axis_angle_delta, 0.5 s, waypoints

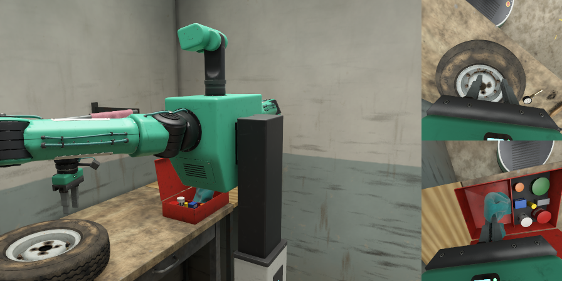R 384 -420 170, 0 0 -100, 0 100 0, 3. L 409 347 255, 1 0 -100, -43 90 -1, 44. Base. Camera -547 971 656, 53 -83 -17, -84 -54 -2

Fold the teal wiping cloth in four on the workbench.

right position: 0.0 -3.5 -3.3; rotation: -0.57 -0.42 -0.70 0.1; gripper: 0.3
left position: 0.0 0.0 0.0
base: 0.0 0.0 0.0
